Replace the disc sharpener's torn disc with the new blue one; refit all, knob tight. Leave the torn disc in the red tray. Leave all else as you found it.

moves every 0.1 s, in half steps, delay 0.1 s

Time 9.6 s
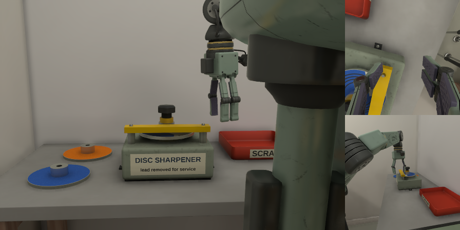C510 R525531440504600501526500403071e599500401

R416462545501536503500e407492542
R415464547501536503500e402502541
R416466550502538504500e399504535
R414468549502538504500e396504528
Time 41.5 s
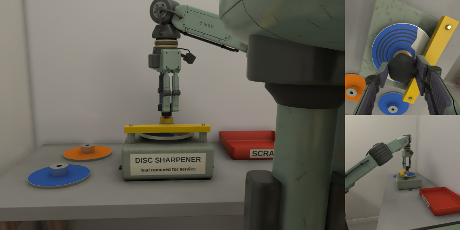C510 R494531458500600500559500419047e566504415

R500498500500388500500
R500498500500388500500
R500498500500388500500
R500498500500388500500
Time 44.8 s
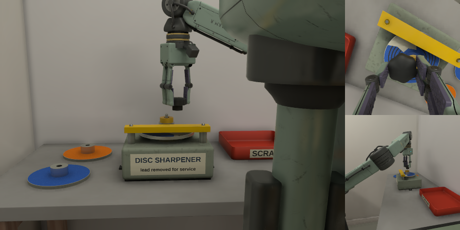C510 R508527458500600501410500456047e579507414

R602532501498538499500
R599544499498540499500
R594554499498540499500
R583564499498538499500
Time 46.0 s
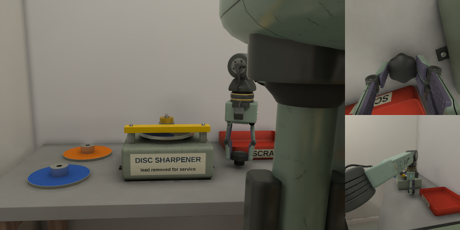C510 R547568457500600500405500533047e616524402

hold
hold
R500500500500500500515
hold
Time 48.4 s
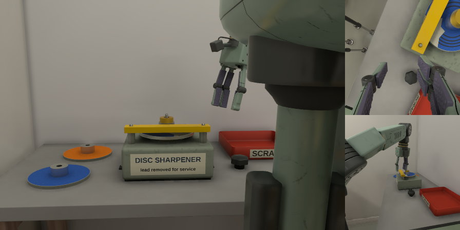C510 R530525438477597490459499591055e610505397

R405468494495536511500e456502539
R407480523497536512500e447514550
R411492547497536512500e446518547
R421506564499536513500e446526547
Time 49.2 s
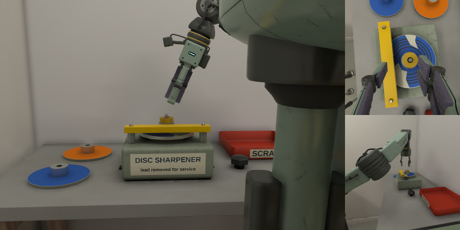C510 R497527455459591503510500600055e591514413

R482556517
R491540506
R497520501
hold
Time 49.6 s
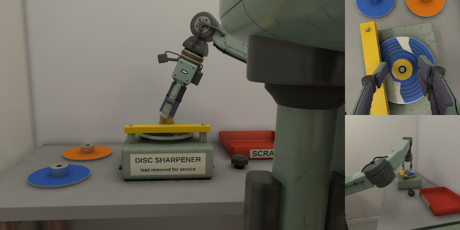C510 R495536458458591505511500599055e592520416

hold
hold
R500502500500500500470
R499502502
hold
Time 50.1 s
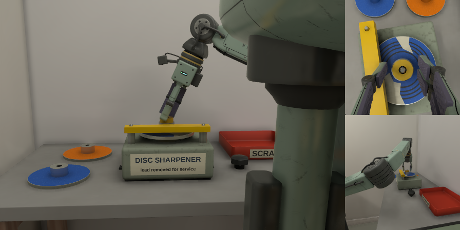C510 R495537458458591505512500599050e592520416

hold
hold
hold
hold
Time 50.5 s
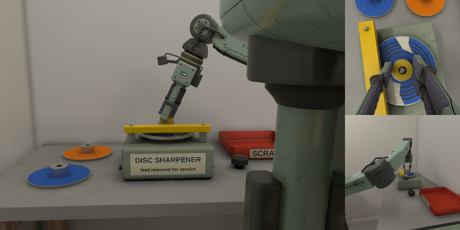C510 R495537458458591505511500599036e592520416

hold
R500488500
R500474500
R500466500
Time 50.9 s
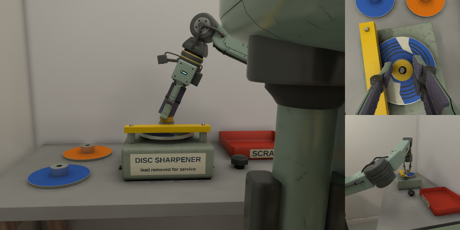C510 R495534458458591505511500599036e591519416

R503464499
R513462494502502501500
R528462484502504501500
R557468471500506500500
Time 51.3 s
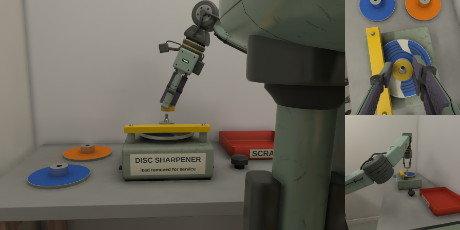C510 R496527457458591506512499599036e590516415

R580478460498508499500
R591494457498508499500
R592510455498508499500
R590528456498508499500
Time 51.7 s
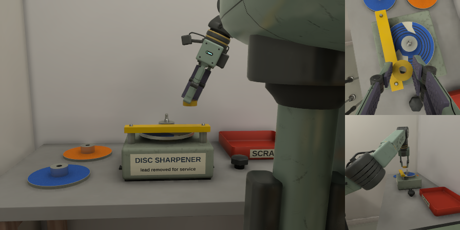C510 R516525448459591509519499598036e608516405

R584542457498508499500
R577558462498508499500
R569572467498508499500
R556584473498506499500
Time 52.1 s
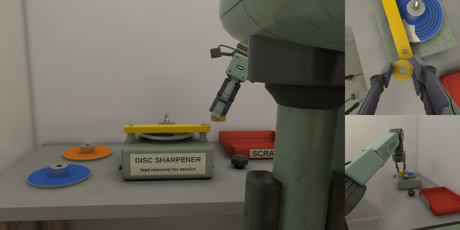C510 R532536439460591511525499597036e625526394

R544594478498508499500
R533598485500508500500
R523598488500508500500
R514590492498506499500
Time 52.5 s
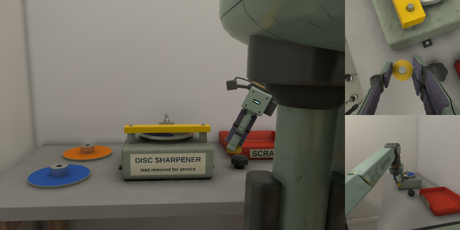C510 R539557436460591513531499595036e634540386

R507578497498504499500
R503556499
R500532500
R501514498
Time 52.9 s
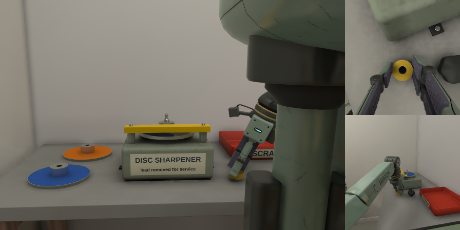C510 R540570435461591513532500595036e636547384

hold
R500500500
hold
R500500500500500500516
R500500500
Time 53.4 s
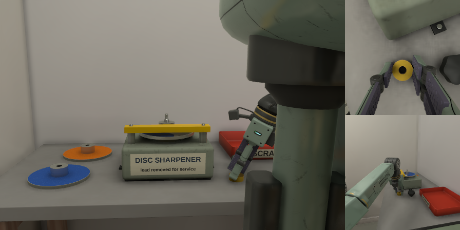C510 R540570435461591514532500595036e637547383

hold
hold
hold
hold
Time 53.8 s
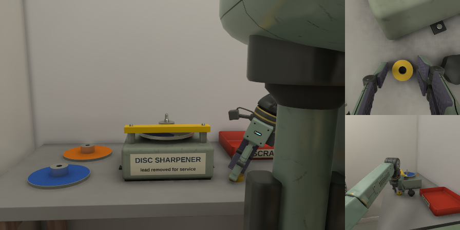C510 R540570435461591514532500595052e637547383

R500498500
R503484499
R505464499500500500490
R507438497500496500500
R505420496500492500500
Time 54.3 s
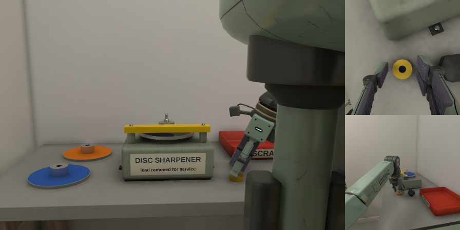C510 R541565435461591513532500595051e636543384

R494406499501486498500
R480406502499480497500
R462414509499478497500
R445424513499478497500
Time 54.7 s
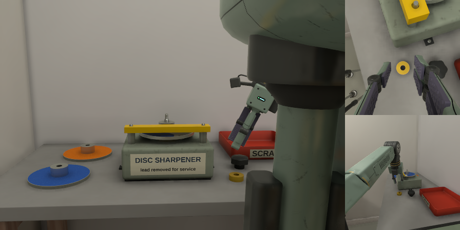C510 R539545435461591509521500598042e629532391

R427436517499478497500
R416454519499480497500
R408470521499480497500
R407484523501480498500
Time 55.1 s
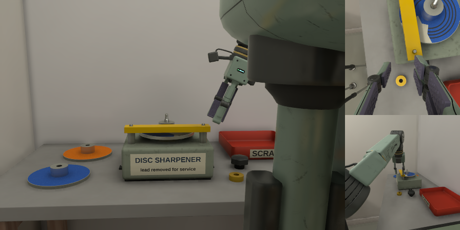C510 R523533439462592502505500600042e613521404

R408500521500484500500
R413514520500488500500
R440530515
R464538509
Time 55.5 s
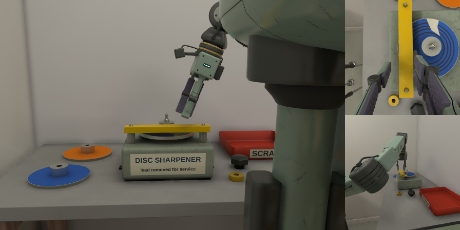C510 R504533443463593497494501600042e598519412

R485536502
R495526501
R499514502
R500504500
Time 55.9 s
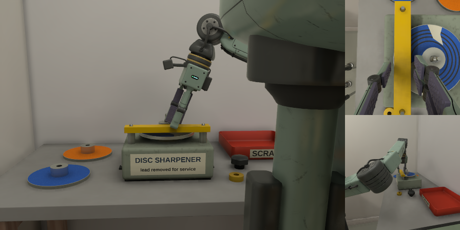C510 R500540444463593497494500600042e598522413

hold
hold
R501502498502500501479
hold
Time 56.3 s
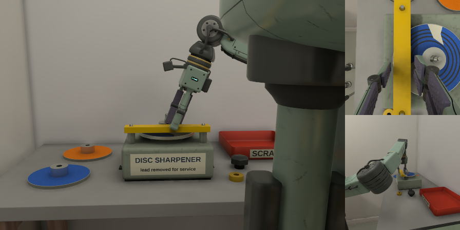C510 R500540444462593498494500600041e599522413

hold
hold
hold
hold
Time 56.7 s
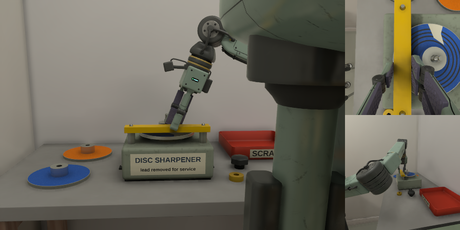C510 R501540443462593498494499600031e599522413

hold
R500488500
R500474500
R498464499
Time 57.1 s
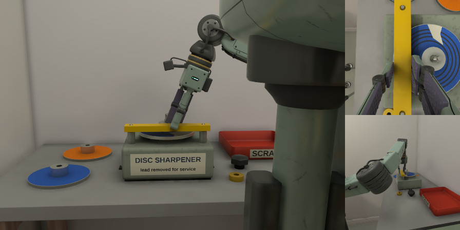C510 R500538443462593498494500600031e598521413

R500462496
R502472478500500500500
R504488455
R506516431
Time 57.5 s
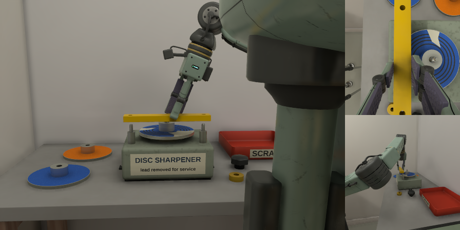C510 R501532439463593498494499600031e599518412

R508544418
R507568420
R505582430
R505594445
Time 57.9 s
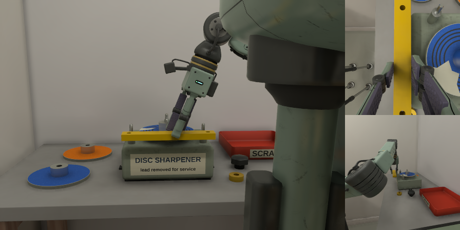C510 R502546422463593499494499600031e607523409

R503596460499498502500e529554499
R502592473e523552500
R502584485e516544500
R501560494
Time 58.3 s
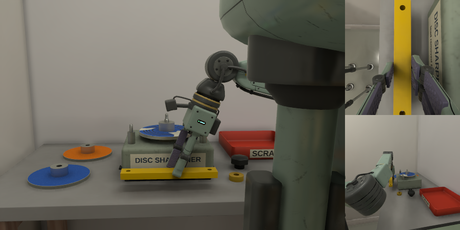C510 R502565416462592498493499600031e612533408

R501534498
R501516498
hold
hold
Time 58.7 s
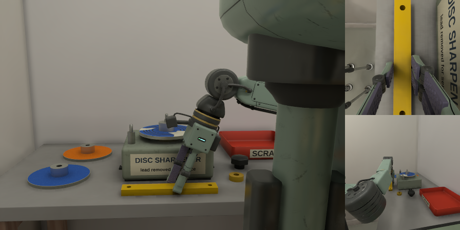C510 R503570416462593498493499600031e613536408

hold
R500500500500500500511
hold
hold
hold
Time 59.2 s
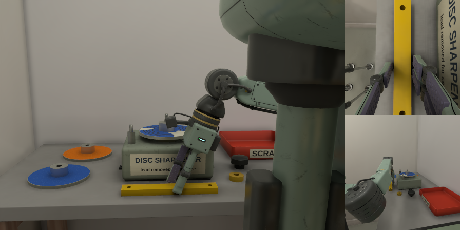C510 R503570416462593498493499600042e613535408

R500496500
R503482502
R506464501501502503500
R509442505500514507500
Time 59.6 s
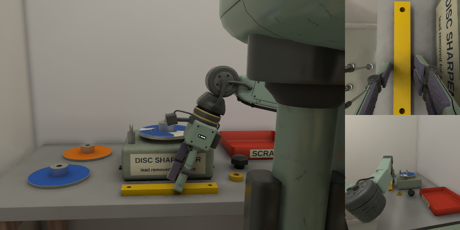C510 R503566416461592499494499600042e613534408

R511422509499526513500
R511408521501530517500
R507406530502532520522
R502414548503532518500
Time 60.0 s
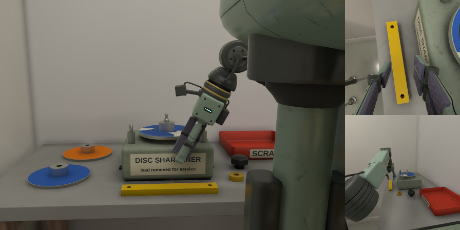C510 R505548420452587508515499599042e618528402

R497424563503532518500
R489440575503530518500
R484454588506532518500
R479474597509532517500
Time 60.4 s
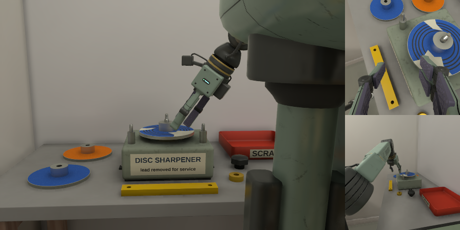C510 R503535435444580522537500593064e617523401

R474490597510532518500
R477504584510532518500
R481516566510530515500
R482528541506518509500
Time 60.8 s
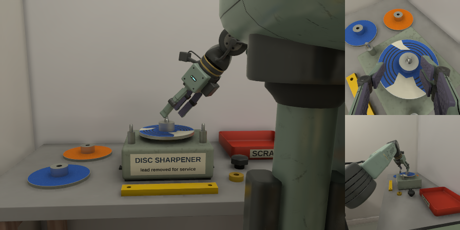C510 R499534454443571540558500582064e615521402

R486536519503506502500
R489534510
R492526505502500501500
hold
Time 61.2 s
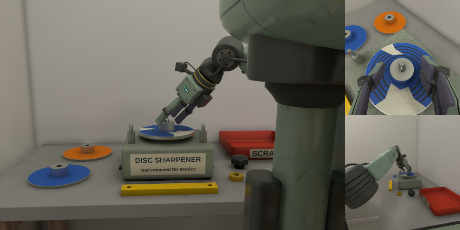C510 R496541457443570543560500580064e614523404

R499504502
R500500500
hold
R500500500500500500467
hold
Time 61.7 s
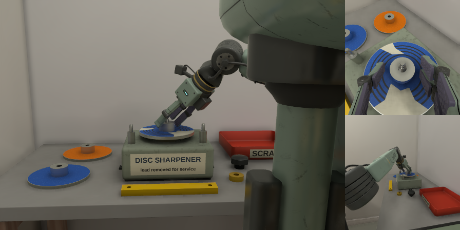C510 R496541457443570543560500580063e614523404

hold
hold
hold
hold
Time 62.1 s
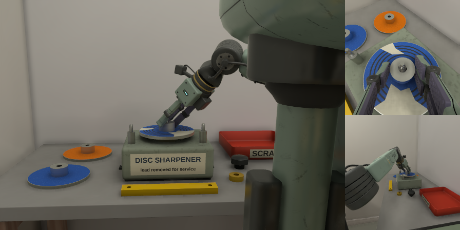C510 R496541457443570543560500580044e614523404

hold
hold
hold
hold
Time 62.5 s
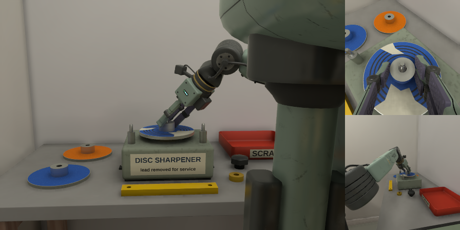C510 R496541457443570543560500580044e614523404

hold
hold
R500484500
R500468500e492492502
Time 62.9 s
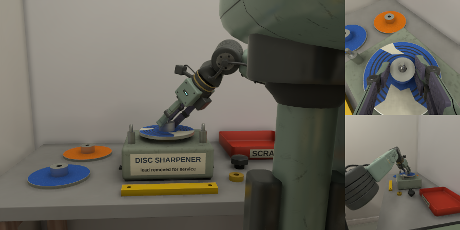C510 R496541457443570543560500580044e614523404

R500456500
R500452500
R500450500
R503450499
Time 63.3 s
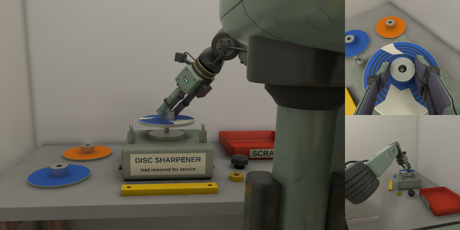C510 R496531457443570543560500580044e612519404

R513454494500506500500
R530458490500512500500
R559472487502518501500
R587486485500522500500
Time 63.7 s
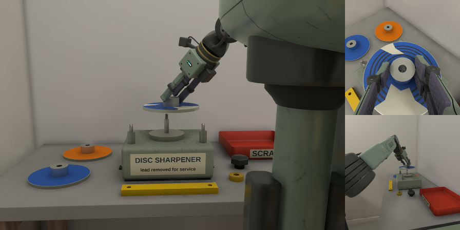C510 R503523455446570548566499575044e615515399

R602498489500522500500
R605506496500524500500
R605514508500524500500
R602518517498524499500
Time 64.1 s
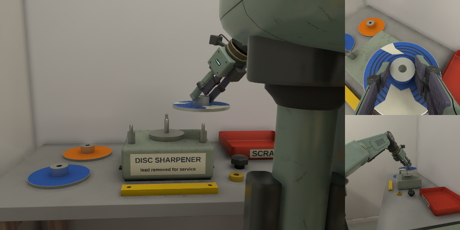C510 R525524454455569557578499562044e628517385

R598522527498524499500
R595524536500526500500e533526464
R590528548500526500500e525524473
R582532557500524500500
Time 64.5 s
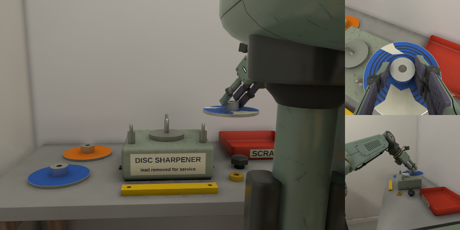C510 R545529462467570563588500547044e635522377

R574532563500524500500
R569534572501524498500
R560536578501526498500
R552538580500524500500
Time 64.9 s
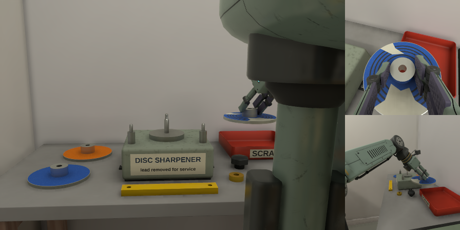C510 R560537477479570568595500530044e636525377

R544540585500524500500
R536542587502524501500
R526546581503520499500
R516546566501514498500
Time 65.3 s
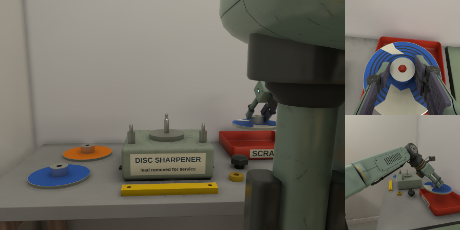C510 R569546495490570571599500514044e632526385

R507540542501508498500
R500528516
R496514502502500501500
hold
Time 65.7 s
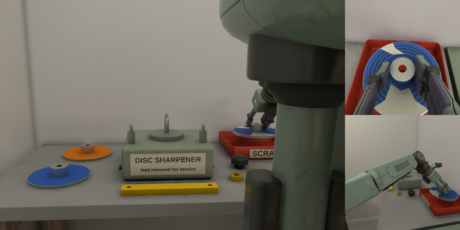C510 R570553500493570571599499511044e630529388

hold
hold
R498506499
R498516499498500499500
R500530500
